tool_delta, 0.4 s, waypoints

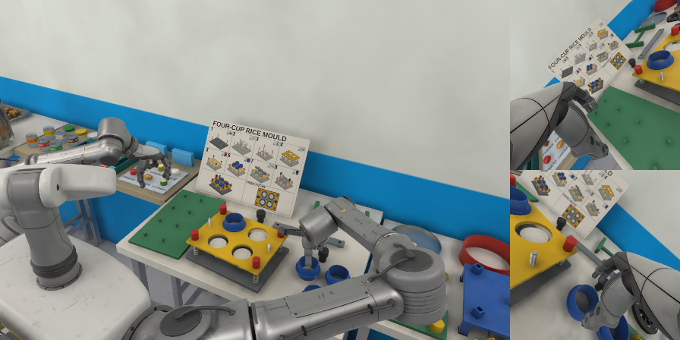R 185 815 848, 0 100 0, 27 0 96, 74, tips 11 6 134, 25 96 136, 7 96 135, -11 43 71. L -322 706 1080, 1 100 0, -72 0 -70, 71, tips 12 -7 134, 26 -94 136, 7 -94 135, -10 -44 71. Base. Camera 893, 1 52 85, 100 -3 0

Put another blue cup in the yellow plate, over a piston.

R499499515500500500499t500501500i500499500m500498500r500500500 L501500500t500500500i500500500m500500500r500500500
